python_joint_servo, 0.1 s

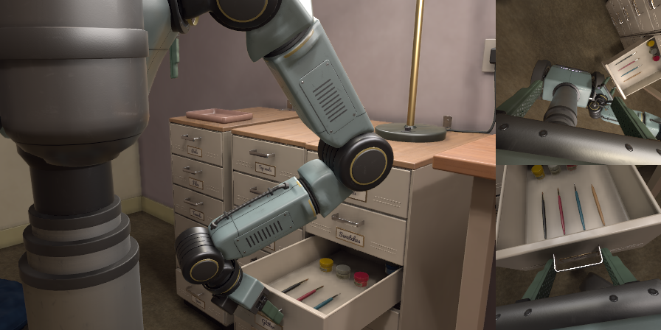R joints 28 36 -116 107 -8 -102 151, 179 -253 55, 49 -46 -74, -68 -73 1, 71. L joints 97 11 -81 115 101 -97 105, 291 -21 489, 0 0 -100, 0 -100 0, 110. Torso joints 95. Camera -591 -284 530, 97 7 -25, 7 -100 -1
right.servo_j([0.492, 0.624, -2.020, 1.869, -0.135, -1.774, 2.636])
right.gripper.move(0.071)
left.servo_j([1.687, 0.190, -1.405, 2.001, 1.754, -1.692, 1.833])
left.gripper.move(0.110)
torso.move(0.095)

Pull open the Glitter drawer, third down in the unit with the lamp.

right.gripper.move(0.088)
